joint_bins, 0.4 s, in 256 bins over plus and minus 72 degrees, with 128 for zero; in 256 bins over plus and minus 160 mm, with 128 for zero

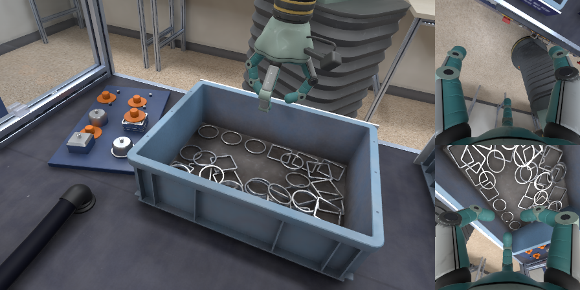R joints 21 105 -29 128 -111 91 -58, 289 -467 169, 0 -1 -100, -47 -88 1, 48, tips 0 -32 133, 27 16 133, -27 16 133. L joints 120 25 -94 89 -105 123 -68, 482 108 377, 0 0 -100, 0 -100 0, 142, tips 0 82 147, 71 -41 147, -71 -41 147. Torso joints 383. Base. Camera 596 -815 443, -60 46 -65, 55 83 7

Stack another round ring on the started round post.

142 86 135 130 81 185 114 87 128 128 128 128 128 128 128 128 128 128 128 128 128 128 128 128 255 128 128 128 128 128 128 128 128 128 127 128 128 128
